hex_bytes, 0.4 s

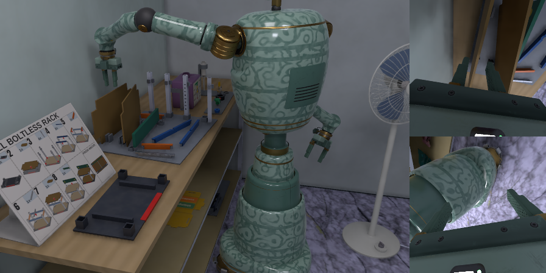R 563 967 1787, -43 87 -25, 75 49 44, 110. L -440 512 1691, 0 100 0, 95 0 -32, 34. Base. Camera 1566, -1 42 91, 100 2 0

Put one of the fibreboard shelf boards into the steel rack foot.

8008008008008008000008027FD892800800800B16800800800
